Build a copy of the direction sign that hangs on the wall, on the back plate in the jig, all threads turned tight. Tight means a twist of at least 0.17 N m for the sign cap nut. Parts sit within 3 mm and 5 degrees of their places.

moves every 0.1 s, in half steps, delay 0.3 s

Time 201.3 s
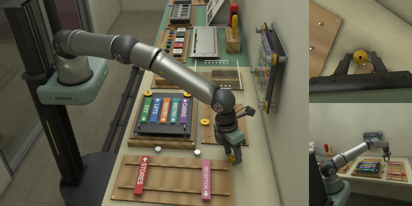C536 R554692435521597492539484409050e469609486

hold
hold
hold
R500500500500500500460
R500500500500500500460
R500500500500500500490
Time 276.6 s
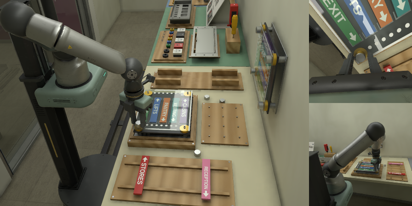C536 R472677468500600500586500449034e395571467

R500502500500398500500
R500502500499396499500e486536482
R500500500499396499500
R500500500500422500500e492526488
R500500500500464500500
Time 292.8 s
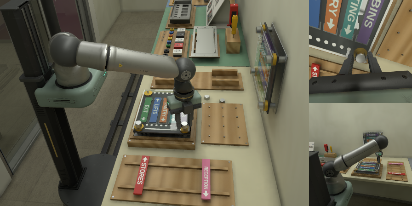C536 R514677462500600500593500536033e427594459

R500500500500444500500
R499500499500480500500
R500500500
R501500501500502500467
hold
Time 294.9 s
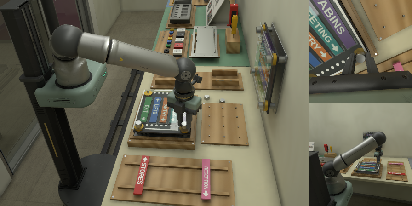C536 R514677462500600500583500445024e430587463

R499500501499608501500
R499500501500606500500e514474523
R499500501500606500500
R499500501499606501500e517476526
R499500501499606501500
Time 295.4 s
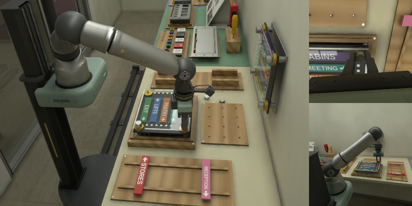C536 R514677462500600500485500401024e433579469

R499500501500606500500
R499500501500608500500e517478529
R499500501500608500500
R499500501500606500500e518482527
R499500501500606500500
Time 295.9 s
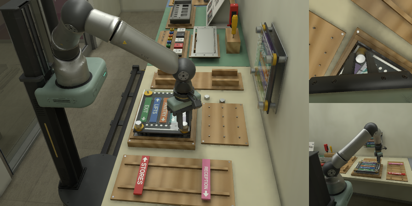C536 R514677462500600500408500462024e437572477

R499500501500606500500
R499500501500606500500e520486529
R499498501500598500500
R499498501500560500500
R500498500500520500500
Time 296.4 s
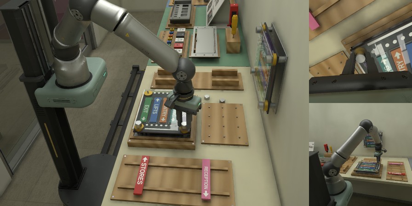C536 R514677462500600500415500552024e443567485

hold
hold
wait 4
R499498501500500500510
R499498501500500500509
hold
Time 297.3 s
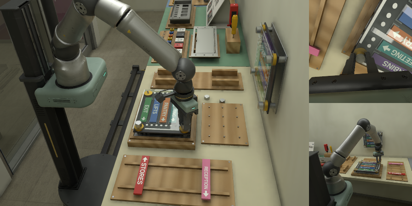C536 R514677462500600500457500590024e445566489

hold
R500500500500476500500
R500500500500432500500e486512477
R500500500500402500500
R501500499500394500500
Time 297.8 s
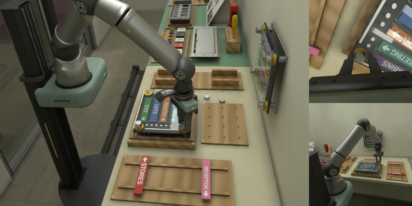C536 R514677462500600500457500590033e445565489

R501500501500394500500e481518467
R500502500500394500500
R499500499500394500500e480520468
R501500501500394500500
R500500500499394501500e483524471
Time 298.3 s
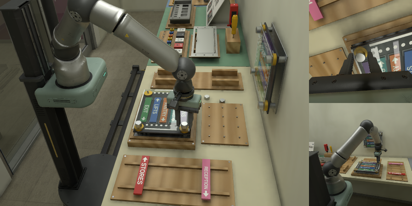C536 R514677462500600500407500536033e441569482

R500500500500392500500
R499500499501394501500
R500500500500394500500e485524475
R501502501500394500500
R499502499500394500500e485528475
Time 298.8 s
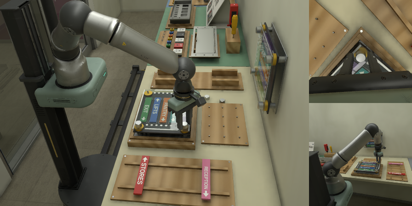C536 R514677462500600500429500430033e435575473

R500500500500392500500
R500500500500394500500e488528478
R501500501500394500500
R500500500500394500500e489530479
R500500500500394500500
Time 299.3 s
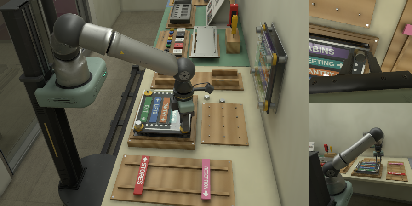C536 R514677462500600500524500403033e431582467

R499502499500394500500e491528483
R500500500500394500500
R501500501500392500500e494526486
R500500500500392500500
R499502499500394500500e491528486
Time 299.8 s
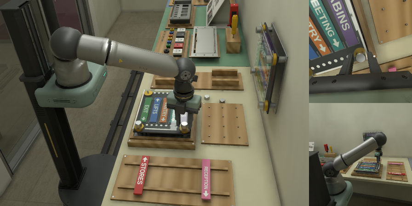C536 R514677462500600500595500470033e428590461

R500500500500394500500
R500500500500394500500e494524489
R501500501500418500500
R500500500500462500500
hold
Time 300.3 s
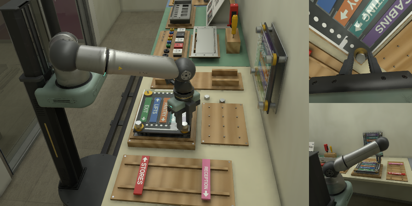C536 R514677462499600500574500567033e426597458

hold
R500500500500500500467
hold
hold
hold
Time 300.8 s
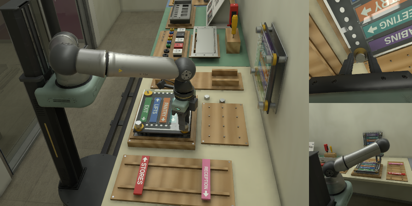C536 R514677462500600500545500590033e426599457

R500500500500526500500
R500500500500570500500e503488506
R500500500500596500500
R500500500500604500500e505478510
R500500500500608500500
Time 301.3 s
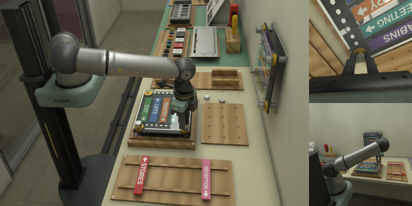C536 R514677462500600500552500586024e426598457

R500500500500608500500e505474513
R500500500499606499500
R500500500500606500500e506476514
R499500499500606500500
R499500499500608500500e509474517
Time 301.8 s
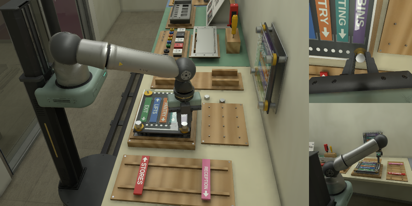C536 R514677462500600500600500493024e428592460

R497500500499608501500
R497500500499606501500e511474518
R497500500500606500500
R497500500500608500500
R499500501499608501500e514474523
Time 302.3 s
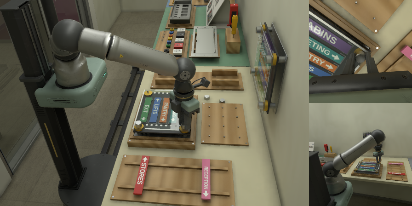C536 R514677462500600500545500411024e430585465

R499500501499606501500
R499500501500606500500
R499500501500606500500e515476525
R499500501500606500500
R499500501500606500500
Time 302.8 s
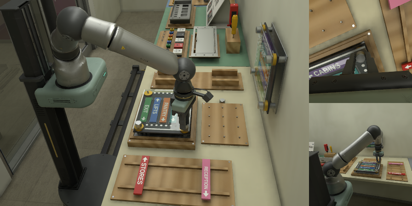C536 R514677462500600500455500410024e434577471

R499500501500606500500e518480527
R499500501500606500500
R499500501500608500500
R499500501500608500500e518484527
R499500501500606500500
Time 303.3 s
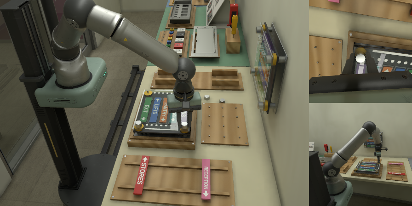C536 R514677462500600500400500502024e439571478

R499500501500606500500
R499498501500582500500e512490522
R499498501500538500500
hold
hold
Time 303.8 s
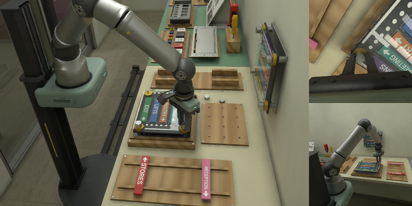C536 R514677462500600500449500586024e444566487

R500498500500498500510
hold
R500500500
hold
R500502500500492500500
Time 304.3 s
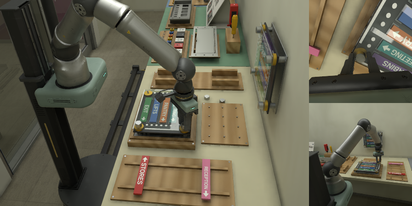C536 R514677462500600500457500590034e445566488

R500500500500454500500
R500500500500414500500
R500500500500396500500e480514468
R499500501500394500500
R500500500500394500500e480518468
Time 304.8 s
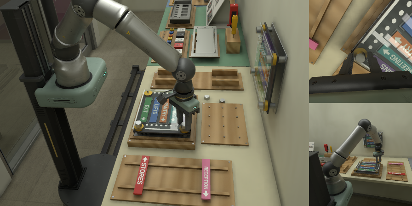C536 R514677462500600500436500577034e444566487

R501500501500392500500
R500500500500394500500
R500500500500394500500e482524470
R500502500501394501500
R499500499500394500500e483526471
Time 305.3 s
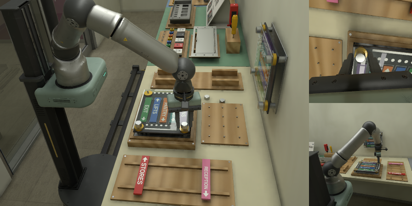C536 R514677462500600500401500485034e439571479

R501500501500394500500
R500500500500394500500e486526474
R500500500500394500500
R500500500500394500500e486528477
R500502500500392500500
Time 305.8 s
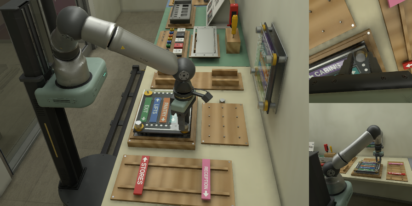C536 R514677462500600500462500407034e434577471

R500502500500392500500e489530479
R500500500500394500500
R500500500500394500500e489528482
R500500500500394500500
R500500500500394500500e491528483
